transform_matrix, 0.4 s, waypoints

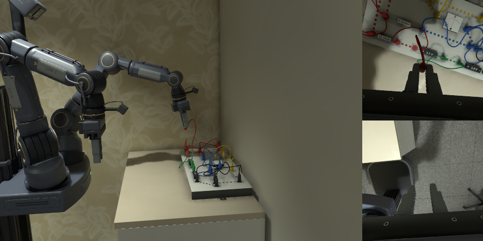R 290 -390 1064, 1 1 -100, -1 -100 -1, 25. L 613 194 1025, 19 4 -98, 24 -97 0, 11. Base. Camera 461 -1405 1371, 8 98 -20, 100 -9 -3
right matrix: 1.000 -0.008 0.005 0.290 -0.008 -1.000 0.006 -0.390 0.005 -0.006 -1.000 1.064; gripper: 0.025
left matrix: 0.952 0.240 0.190 0.613 0.236 -0.971 0.044 0.194 0.195 0.003 -0.981 1.025; gripper: 0.011
base: 0.000 0.000 0.000

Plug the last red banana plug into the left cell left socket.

right matrix: 1.000 -0.004 0.012 0.290 -0.005 -1.000 0.005 -0.390 0.012 -0.005 -1.000 1.064
left matrix: 0.881 0.112 0.460 0.637 0.100 -0.994 0.050 0.220 0.462 0.001 -0.887 0.966; gripper: 0.000
base: 0.000 -0.001 0.000
